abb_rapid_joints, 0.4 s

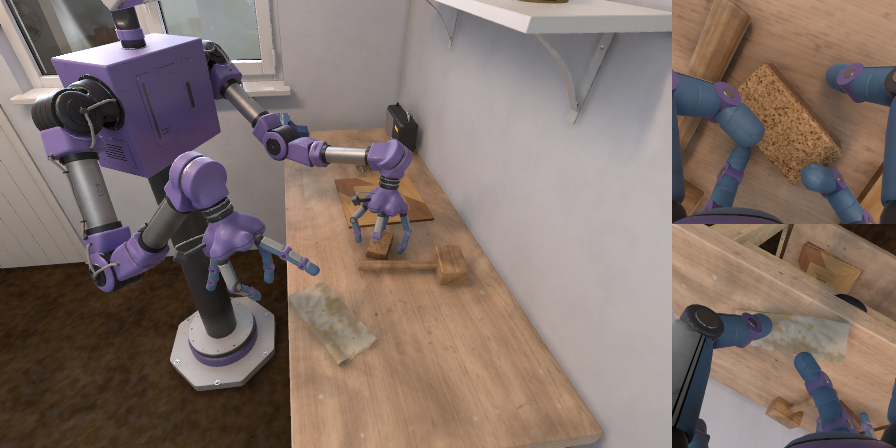R joints 18 21 125 85 -155 -19, 562 -338 158, 43 -7 -90, -7 99 -11, 38, tips 0 -29 179, 144 0 159, 0 29 179, -146 0 157. L joints 50 -11 51 53 -123 57, 736 47 25, 0 -31 -95, -100 -7 2, 112, tips 0 63 178, 34 0 132, 0 -68 184, -35 0 133. Camera 906 -767 754, -28 73 -63, 93 37 1
T_ROB_R: MoveAbsJ [17.6,21.2,125.2,85.4,-155.4,-18.6], vmax, fine, tool0;
T_ROB_R: g_MoveTo 38.1;
T_ROB_R: Set_thumb [0.0,-29.0,179.0];
T_ROB_R: Set_index [144.1,0.0,159.3];
T_ROB_R: Set_middle [-0.3,28.7,178.9];
T_ROB_R: Set_ring [-145.8,0.0,157.2];
T_ROB_L: MoveAbsJ [50.4,-11.4,51.0,53.2,-122.7,57.4], vmax, fine, tool0;
T_ROB_L: g_MoveTo 111.7;
T_ROB_L: Set_thumb [0.0,63.1,178.5];
T_ROB_L: Set_index [33.9,-0.1,132.3];
T_ROB_L: Set_middle [-0.1,-68.2,184.2];
T_ROB_L: Set_ring [-34.7,0.3,132.8];

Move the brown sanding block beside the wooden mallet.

T_ROB_R: g_MoveTo 38.3;
T_ROB_R: Set_thumb [0.0,-29.5,178.5];
T_ROB_R: Set_index [146.1,0.0,157.4];
T_ROB_R: Set_middle [-0.2,28.6,178.9];
T_ROB_R: Set_ring [-145.5,0.0,157.6];
T_ROB_L: MoveAbsJ [50.6,-11.4,50.6,53.2,-122.6,57.4], vmax, fine, tool0;
T_ROB_L: g_MoveTo 103.0;
T_ROB_L: Set_thumb [0.0,65.8,179.5];
T_ROB_L: Set_index [34.0,-0.1,132.2];
T_ROB_L: Set_middle [0.3,-55.9,184.2];
T_ROB_L: Set_ring [-34.7,0.2,132.3];
